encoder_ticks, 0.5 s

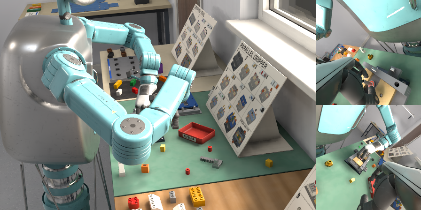R joints 66 59 -57 125 96 -69 -32, 390 -160 134, 0 0 -100, 0 100 0, 27, tips 16 18 107, 16 76 108, 7 44 74. L joints 80 37 -93 124 83 -52 -28, 320 26 57, 3 -1 -100, 34 94 0, 16, tips 18 -25 107, 17 -67 108, 7 -44 66. Torso joints 233. Base. Camera 199 -1359 773, 11 90 -42, 99 -15 -6
2801,2720,1395,3468,3139,1261,1681,27,16,18,107,16,76,108,7,44,74,2963,2467,993,3461,2988,1453,1732,16,18,-25,107,17,-67,108,7,-44,66,233,0,0,2048

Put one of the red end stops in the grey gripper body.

2801,2720,1395,3468,3139,1261,1680,27,16,17,107,16,76,108,7,44,74,3027,2472,1052,3504,3061,1403,1774,16,18,-25,107,17,-67,108,6,-43,72,233,0,0,2048
